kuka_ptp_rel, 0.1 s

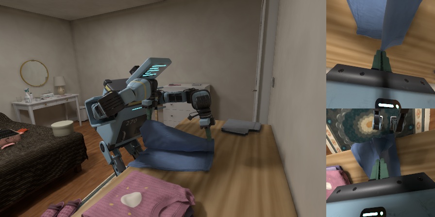R joints 139 22 -76 124 -59 97 89, 303 -54 1017, -10 -2 -99, -29 96 1, 2. L joints 129 10 -91 62 -94 90 70, 652 68 926, 17 6 -98, -30 95 1, 3. Torso joints 338. Base. Camera 1104 -785 1333, -66 71 -24, 74 67 -4

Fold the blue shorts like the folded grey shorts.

R: PTP_REL {A1 -0.44, A2 1.34, A3 0.04, A4 0.82, A5 -0.20, A6 0.20, A7 -0.54}
R: GRIP(0.0)
L: PTP_REL {A1 -0.09, A2 -0.40, A3 -0.05, A4 -0.48, A5 -0.06, A6 -0.08, A7 -0.07}
L: GRIP(0.0)
